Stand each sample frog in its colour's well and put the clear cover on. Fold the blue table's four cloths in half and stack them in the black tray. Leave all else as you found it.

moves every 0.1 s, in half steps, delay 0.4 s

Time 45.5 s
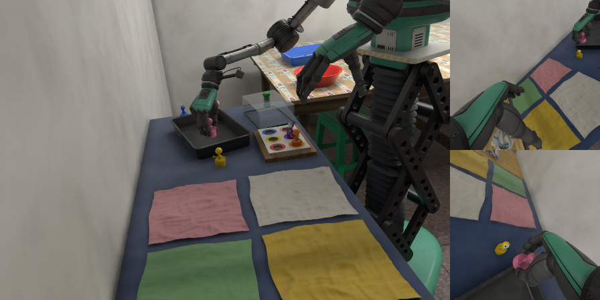C527 R476627539500600500452500412027t516524624i523566625m506566625r490543556l478542551e549573617 L548568429500600500600500495096t515512623i521394624m504394625r487393622l472396602e652544429

R594502545500508498500
R594502545500506498500
R594502545500506500500
R594504545500506500500
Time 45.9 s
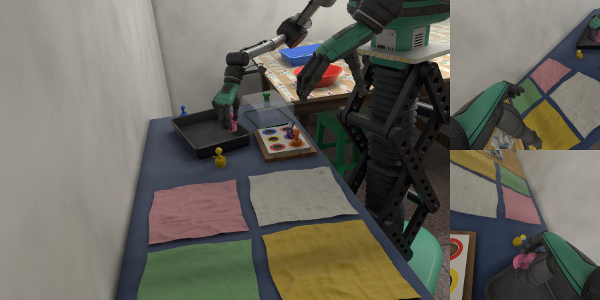C527 R495628548499600500448500415027t515524624i523566625m506566625r490543556l478542551e560573634 L548568429500600500600500495096t515512623i521394624m504394625r487393622l472396602e652544429

R594504543500506498500
R590502542500506498500
R584504541500506500500
R577512538500506500500
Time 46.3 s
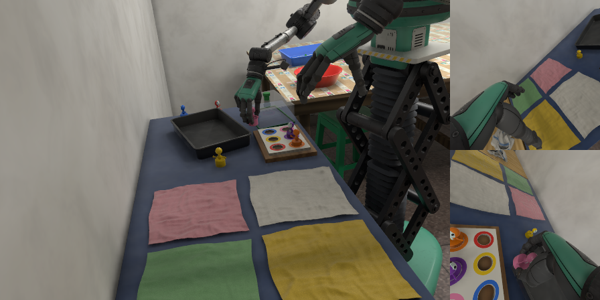C527 R513628557499600500443500418027t515524624i523566625m506566625r490543556l478542551e572567648 L548568429500600500600500495096t515512623i521394624m504394625r487393622l472396602e652544429

R566520532500506498500
R545532522
R524542512
R509544506
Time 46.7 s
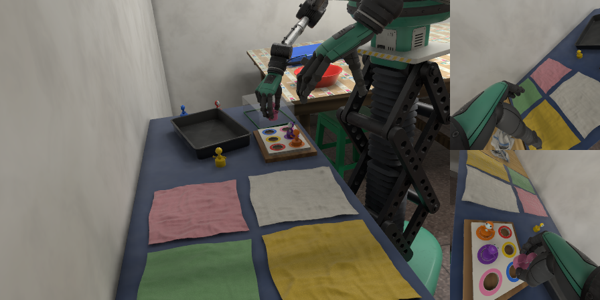C527 R531629565499600500439499420027t515524624i523566625m506566625r490543556l478542551e584559658 L548568429500600500600500495096t515512623i521394624m504394625r487393622l472396602e652544429

R502538502
R500526500
R500518500
hold
